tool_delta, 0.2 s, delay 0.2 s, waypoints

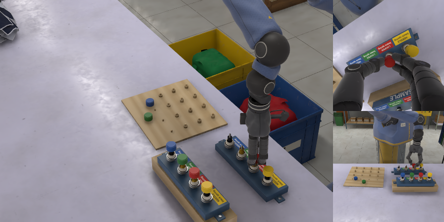R 213 1132 1202, 0 100 0, -3 0 -100, 17, tips 0 -20 176, 15 18 178, -15 21 177. Base. Camera 2124, -3 62 78, 100 4 0

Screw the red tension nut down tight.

R499500498500500564486t500517493i500487495m500485495 B500500500
